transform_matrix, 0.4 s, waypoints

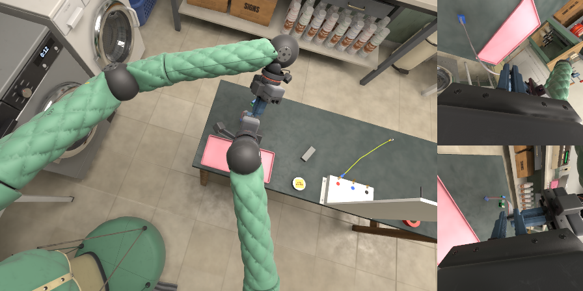R 861 213 193, 56 58 -59, 39 44 81, 16. L 892 212 188, -46 -41 -79, -7 -87 50, 6. Camera 594 30 821, 21 22 -95, 87 -48 8
right matrix: -0.730 0.394 0.559 0.861 0.683 0.439 0.584 0.213 -0.015 0.808 -0.589 0.193; gripper: 0.016
left matrix: 0.885 -0.069 -0.460 0.892 -0.283 -0.865 -0.414 0.212 -0.370 0.496 -0.786 0.188; gripper: 0.006

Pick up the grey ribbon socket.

right matrix: -0.732 0.391 0.558 0.859 0.681 0.439 0.586 0.214 -0.016 0.809 -0.588 0.193; gripper: 0.000
left matrix: 0.889 -0.063 -0.453 0.892 -0.274 -0.867 -0.416 0.212 -0.366 0.494 -0.788 0.188; gripper: 0.022
